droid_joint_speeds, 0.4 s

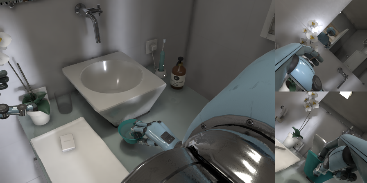R joints -15 2 -10 89 -36 11 33, 462 -100 95, 57 10 -82, 79 20 57, 0, tips 19 80 126, 24 97 124, 6 94 121, -9 63 72, -20 61 63. L joints -1 22 24 115 88 -50 32, 483 238 435, 20 -98 -6, -97 -19 -13, 108, tips 16 -23 126, 25 -155 127, 7 -155 127, -11 -156 122, -28 -156 103. Torso joints 617. Camera -19 269 753, 65 -48 -59, -58 -81 2

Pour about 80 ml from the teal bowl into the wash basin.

[-0.10, 0.40, -0.37, 0.81, 0.12, -0.73, 0.17, 1.00, 0.000, 0.000, 0.000, 0.000, 0.000, 0.000, 0.000, 0.000, 0.000, 0.000, 0.000, 0.000, 0.000, 0.000, 0.000, 0.00, 0.00, 0.00, 0.00, 0.00, 0.00, 0.00, 0.00, 0.000, 0.000, 0.000, 0.000, 0.000, 0.000, 0.000, 0.000, 0.000, 0.000, 0.000, 0.000, 0.000, 0.000, 0.000, 0.000]
